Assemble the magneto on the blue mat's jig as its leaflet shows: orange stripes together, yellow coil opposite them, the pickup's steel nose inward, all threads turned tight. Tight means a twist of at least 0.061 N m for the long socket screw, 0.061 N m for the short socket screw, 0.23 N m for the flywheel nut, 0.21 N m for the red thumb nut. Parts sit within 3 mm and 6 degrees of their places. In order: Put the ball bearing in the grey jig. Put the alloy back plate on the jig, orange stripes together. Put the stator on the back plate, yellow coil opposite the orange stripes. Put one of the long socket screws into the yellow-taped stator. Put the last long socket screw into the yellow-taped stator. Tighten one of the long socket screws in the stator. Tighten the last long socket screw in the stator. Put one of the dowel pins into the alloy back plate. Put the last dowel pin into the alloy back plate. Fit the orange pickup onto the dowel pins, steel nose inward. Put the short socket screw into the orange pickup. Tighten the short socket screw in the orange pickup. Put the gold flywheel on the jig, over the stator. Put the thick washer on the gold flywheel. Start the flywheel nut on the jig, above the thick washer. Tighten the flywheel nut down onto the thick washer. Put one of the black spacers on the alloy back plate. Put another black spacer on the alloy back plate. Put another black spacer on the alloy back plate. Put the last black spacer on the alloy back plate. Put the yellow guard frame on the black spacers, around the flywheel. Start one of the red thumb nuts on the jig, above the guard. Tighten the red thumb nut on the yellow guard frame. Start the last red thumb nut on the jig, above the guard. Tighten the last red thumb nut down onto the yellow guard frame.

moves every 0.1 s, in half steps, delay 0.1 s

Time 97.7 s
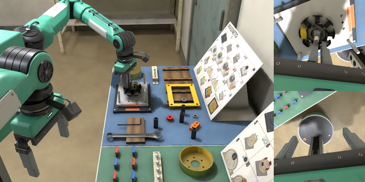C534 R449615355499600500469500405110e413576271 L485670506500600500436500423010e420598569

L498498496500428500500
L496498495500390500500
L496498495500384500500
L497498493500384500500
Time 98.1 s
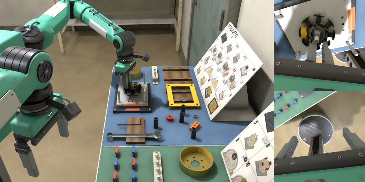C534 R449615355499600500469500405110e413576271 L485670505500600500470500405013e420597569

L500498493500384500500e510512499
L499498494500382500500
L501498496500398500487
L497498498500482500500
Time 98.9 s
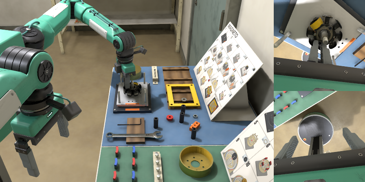C534 R449615355499600500469500405110e413576271 L485670505500600500529500404007e421598569

L498498503500618500500e500504500
L501498503501616498500
L500498500501600498510
L498498499500518500506
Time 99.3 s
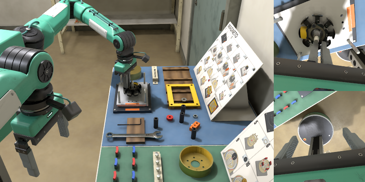C534 R449615355499600500469500405110e413576271 L485670506500600500444500417007e420598569

L496498495500430500500
L496498495500390500500
L496498495498384499500e503508499
L499498494499384497500
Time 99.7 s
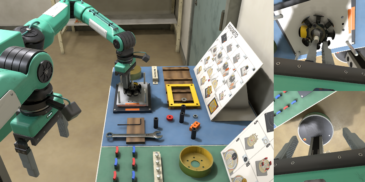C534 R449615355499600500469500405110e413576271 L485670505500600500470500405013e421597569

L499498494500382500500
L499498494500382500500
L499498494500400500487
L497498498500482500500
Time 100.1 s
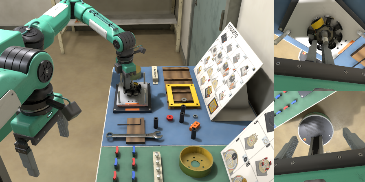C534 R449615355499600500469500405110e413576271 L485670504500600501555500417013e421598569

L497498501500570500500
L496498502500610500500e496502502
L498498503500618500500
L498498503500618500500
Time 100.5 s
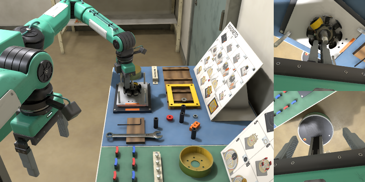C534 R449615355499600500469500405110e413576271 L485670505500600500518500402007e421598569

L501498503500616500500
L501498503500616500500e503504499
L502498501500602500510
L498498499501518498506
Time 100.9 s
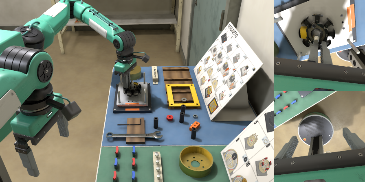C534 R449615355499600500469500405110e413576271 L485670506500600500444500417007e420597569

L495498497501430498500
L496498495498390499500
L497498493498382499500
L497498493500382500500e507508500
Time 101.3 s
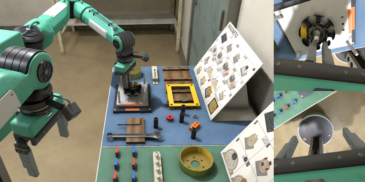C534 R449615355499600500469500405110e413576271 L485670505500600500469500405013e420597569

L499498494500384500500
L501498496500384500500
L499498494500390500500
L498498496500432500500
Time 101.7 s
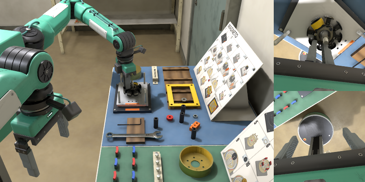C534 R449615355499600500469500405110e413576271 L485670504500600501555500416013e421598569

L498498499500478500500
hold
hold
L496498499500550500487
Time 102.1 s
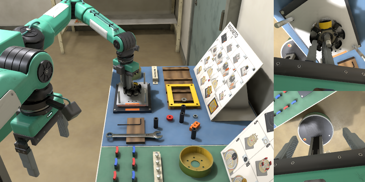C534 R449615355499600500469500405110e413576271 L485670504500600501577501437013e422598569

L494498501500598500500
L496498502500616500500e495504504
L498498503500618500500
L498498503500616500500
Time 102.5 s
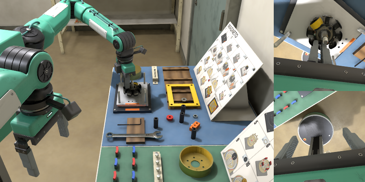C534 R449615355499600500469500405110e413576271 L485670505500600500529500404007e421598569

L499498502500616500500
L501498503500618500500
L500498500500602500510
L498498499501518498506e503504499
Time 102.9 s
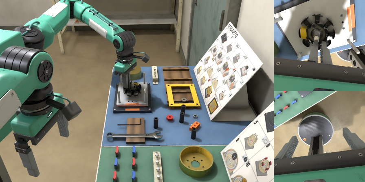C534 R449615356499600500469500405110e413576271 L485670506500600500443500418007e420597569

L496498495501430498500
L496498495498390499500
L496500495498382499500
L499498494500382500500e507506500
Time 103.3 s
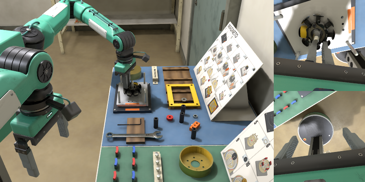C534 R449615355499600500469500405110e413576271 L485670505500600500469500405013e420597569

L500498493500382500500
L502500494500382500500
L499498494500400500487
L497498498500482500500
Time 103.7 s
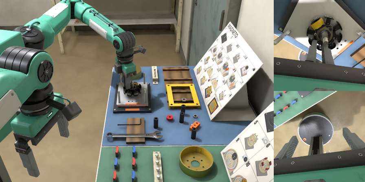C534 R449615355499600500469500405110e413576271 L485670504500600501555500417013e421598569

L496498499500570500500e498506503
L494498501500610500500
L496498502500618500500
L496498502500620500500
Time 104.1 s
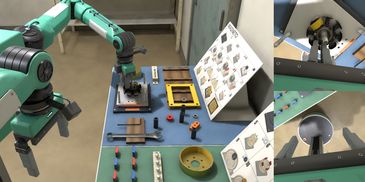C534 R449615356499600500469500405110e413576271 L485670505500600501519501402007e421598569

L498498503500618500500
L499498502500618500500
L499498502500602500510
L498498499500518500506e502506501
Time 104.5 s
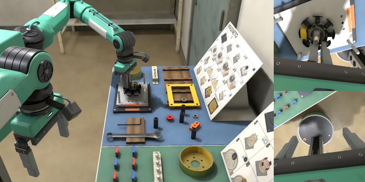C534 R449615355499600500469500405110e413576271 L485670506500600500444500417007e420597569

L495500497500430500500
L496500495500390500500
L497500493500384500500
L500500493500382500500
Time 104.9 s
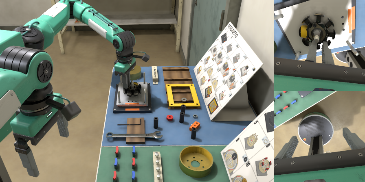C534 R449615355499600500469500405110e413576271 L485670505500600500469500405013e420597569

L502500494500382500500e506506502
L502500494500382500500
L499500494500400500487
L497500498498482499500
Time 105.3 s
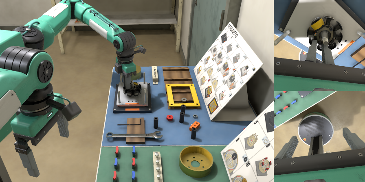C534 R449615355499600500469500405110e413576271 L485670504500600500555501417013e422598569

L494500501499570497500
L496500502501610498500e496502502
L496500502500620500500
L498500503500622500500
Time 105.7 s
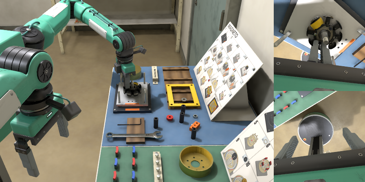C534 R449615355499600500469500405110e413576271 L485670505500600500520500402007e420598569

L499500502500620500500
L501500503500618500500
L499500502500606500510e503504499
L498500499500522500506
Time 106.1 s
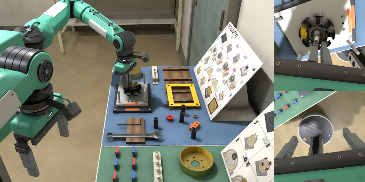C534 R449615355499600500469500405110e413576271 L485670506500600500437500422007e420597569

L496500495500432500500
L496500495501392498500
L497500493501384498500
L500500493498382499500e504508501
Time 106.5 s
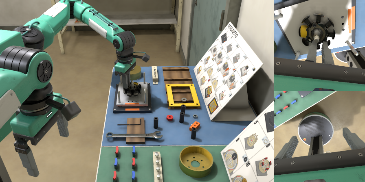C534 R449615355499600500469500405110e413576271 L485670505500600501480501402012e421597569

L502500494498382499500
L502500494500382500500
L499500494500400500487
L495500497498482499500
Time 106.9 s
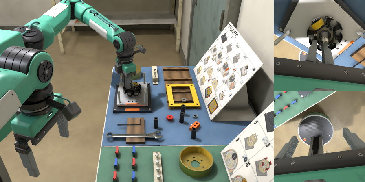C534 R449615355499600500469500405110e414576271 L485670504500600501563501422013e422598569

L493500500498570499500
L494500501500610500500
L496500502500620500500e500504500
L498500503500620500500
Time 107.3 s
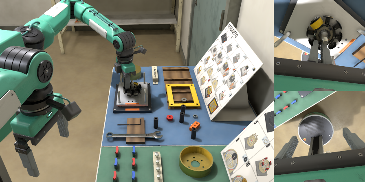C534 R449615355499600500469500405110e413576271 L485670505500600500530500405007e421597569

L498500503500620500500
L499500502500620500500
L499500502500604500510
L498500499500522500506
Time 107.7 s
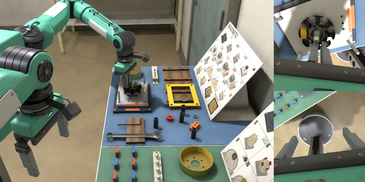C534 R449615355499600500469500405110e413576271 L485670506500600500437500422007e420597569

L496500495500434500500e504510501
L494500494500392500500
L497500493501384498500
L499500494500382500500
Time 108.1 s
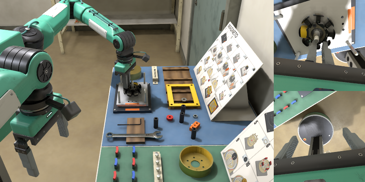C534 R449615355499600500469500405110e413576271 L485670505500600500480500402012e420598569

L500500493498382499500
L502500494501382498500
L501500496500400500487
L497500498498482499500
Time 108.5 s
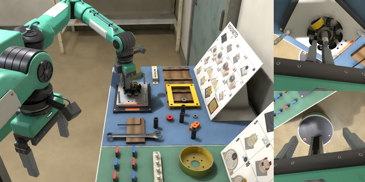C534 R449615355499600500469500405110e414576271 L485670504500600501563501422010e422598569

L497500501498570499500e496504502
L496500502500610500500
L496500502501618498500
L498500503501620498500
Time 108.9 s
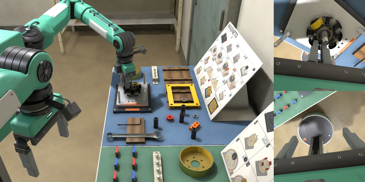C534 R449615355499600500469500405110e413576271 L485670505500600500530500405007e421598569

L498500503500622500500
L501500503500620500500e499504502
L499500502500612500500
L500500500500570500500
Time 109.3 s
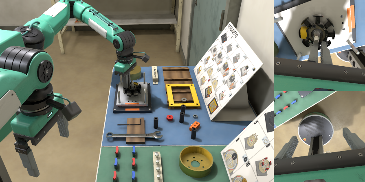C534 R449615355499600500469500405110e413576271 L485670506500600500445500417007e420597569

L498500499500526500500
hold
hold
L495500497500452500510
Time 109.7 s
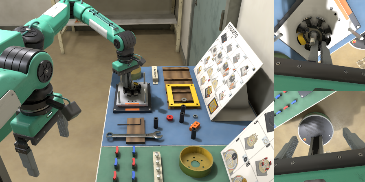C534 R449615355499600500469500405110e413576271 L485670506500600500422500437007e420597569

L494498494500402500506
L494498494500386500500
L497498493500384500500e503508502
L499498494498384499500
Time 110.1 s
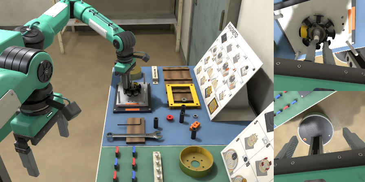C534 R449615355499600500469500405110e413576271 L485670505500600500470500405017e420597569

L501500496501384498500
L498500496500382500500
L499498494498398499487
L498498496500482500500
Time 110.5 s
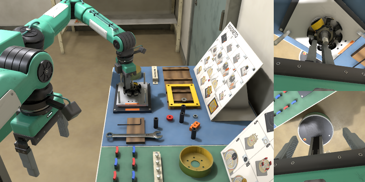C534 R449615355499600500469500405110e413576271 L485670504500600500563500422007e421598569

L496498499500570500500
L496498502500610500500e496504502
L496498502500620500500
L498498503500620500500
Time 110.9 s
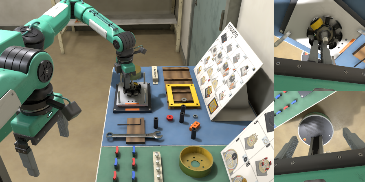C534 R449615355499600500469500405110e413576271 L485670505500600501530501405007e421598569

L498498503500618500500
L501498503500618500500
L499498502500602500510
L498498499500518500505
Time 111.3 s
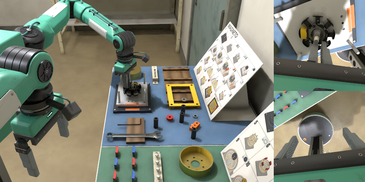C534 R449615355499600500469500405110e413576271 L485670506500600500436500423007e420597569

L495498497500430500500e506508499
L496498495500392500500
L497500493500384500500
L497500493500382500500
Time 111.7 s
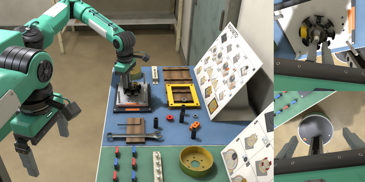C534 R449615355499600500469500405110e413576271 L485670505500600500469500405012e420598569

L500498493501382498500
L501498496500382500500
L501498496498400499488e506508499
L497498498498482499500
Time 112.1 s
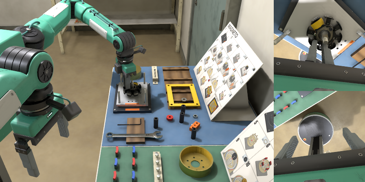C534 R449615355499600500469500405110e413576271 L485670504500600501555501417012e422597569

L494498501500570500500
L494498501500610500500
L496498502500618500500
L498500503500620500500
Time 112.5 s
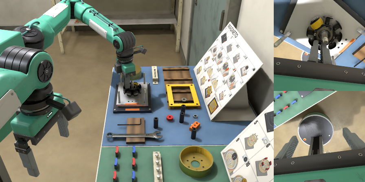C534 R449615355499600500469500405110e413576271 L485670505500600500519500402006e421597569

L498500503500620500500e500502500
L499500502501618498500
L499500502501602498510
L498500499500520500506
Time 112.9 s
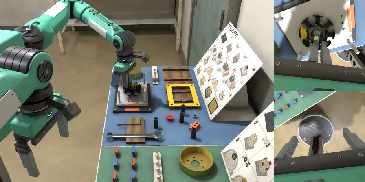C534 R449615355499600500469500405110e413576271 L485670506500600500444500417006e420597569

L495500497500432500500
L498498496500392500500e504508501
L497500493500384500500
L498500492500382500500
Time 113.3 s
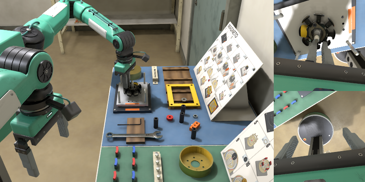C534 R449615355499600500469500405110e413576271 L485670505500600500469500405012e420597569

L499498494500382500500
L502498494498382499500
L501498496500400500488
L497498498500482500500e506506499
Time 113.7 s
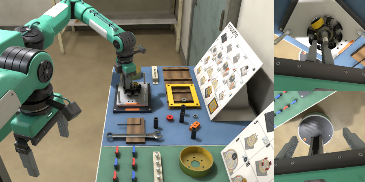C534 R449615355499600500469500405110e413576271 L485670504500600500555500417012e421598569

L496498502501570498500
L496498502499610497500
L496498502500618500500
L498498503500618500500
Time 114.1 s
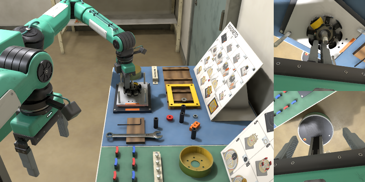C534 R449615355499600500469500405110e413576271 L485670505500600500519500402007e421597569

L501498503500618500500e499504502
L502498501501618498500
L502498501499602497510
L499500497498518499506
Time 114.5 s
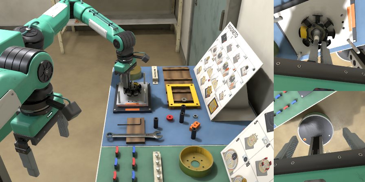C534 R449615356499600500469500405110e413576271 L485670506500600500444500417006e420598569

L496500495500430500500
L496500495500390500500
L497500493500382500500e507510500
L498498492500382500500
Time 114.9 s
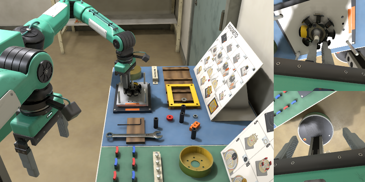C534 R449615355499600500469500405110e413576271 L485670505500600500469500405012e420597569

L500498493500382500500
L499500494500382500500
L498498496500400500487
L497498498498482499500
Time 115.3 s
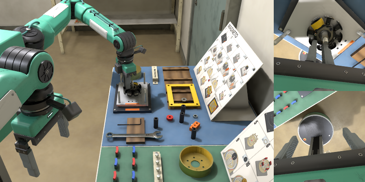C534 R449615355499600500469500405110e413576271 L485670504499600501563501422012e422598569

L497498501499570497500
L496498502501610498500e496502502
L498498503500618500500
L498498503500618500500
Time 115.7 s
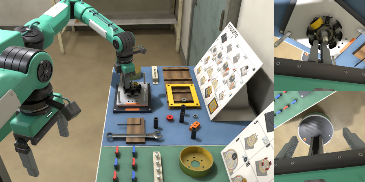C534 R449615355499600500469500405110e413576271 L485670505500600500518500402007e420598569

L499498502500616500500
L501498503500616500500
L500498500500602500510e502504501
L499498497501518498506
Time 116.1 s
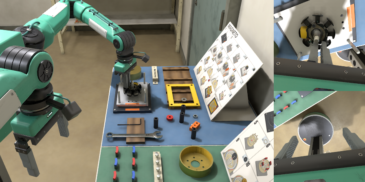C534 R449615355499600500469500405110e413576271 L485670506500600500436500423007e420597569

L496500495501430498500
L495500497500390500500
L497500493498382499500
L500498493498382499500e504506501
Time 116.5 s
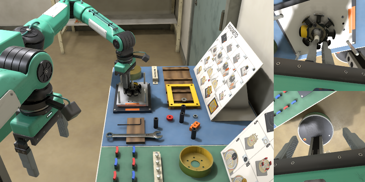C534 R449615355499600500469500405110e413576271 L485670505500600500480500402013e420597569

L500498493500382500500
L502500494500382500500
L499498494500392500500
L498498496500434500500
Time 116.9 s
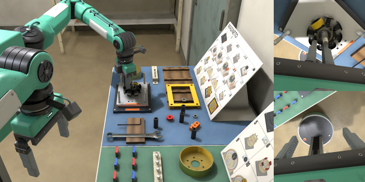C534 R449615355499600500469500405110e413576271 L485670504500600500564500423013e422598569

L497498498500476500500
hold
hold
L497498501499550497487
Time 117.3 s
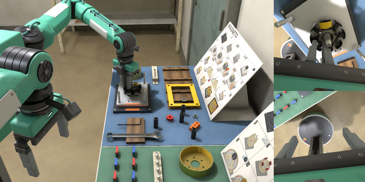C534 R449615355499600500469500405110e413576271 L485670504499600500578501437013e422598569

L496498502499600497500e493504503
L497500505500616500500
L498500503502618501500
L499500504500618500500
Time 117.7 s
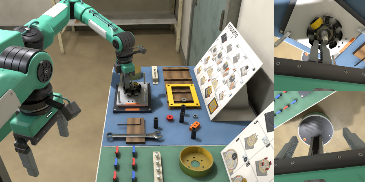C534 R449615356499600500469500405110e413576271 L485670505500600500518500402006e421598569

L501500503500616500500
L502500501501616498500
L502500501501602498510e503506499
L499500497500518500506
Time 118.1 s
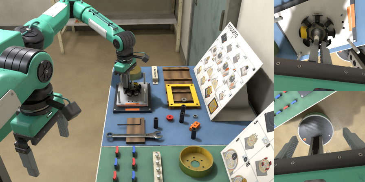C534 R449615356499600500469500405110e414576271 L485670506500600500444500417006e420597569

L496500495500430500500
L494498494500390500500
L497498493498382499500
L498500492498382499500
